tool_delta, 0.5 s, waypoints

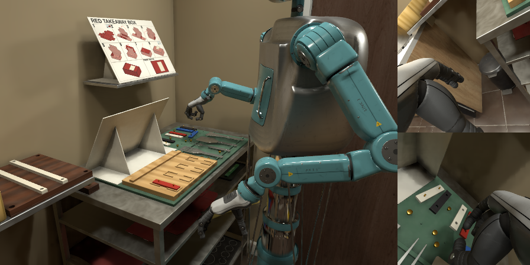R -21 434 1461, -3 100 1, -87 -3 49, 9, tips 17 30 106, 18 64 108, 6 44 74. L 72 528 678, 0 100 0, 100 0 1, 96, tips 15 12 123, 21 -106 124, 4 -106 125. Base. Camera 1432, 0 32 95, 100 0 0

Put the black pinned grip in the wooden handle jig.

R341597573495500500501t500500500i501500500m500500500 L500500500 B500500500
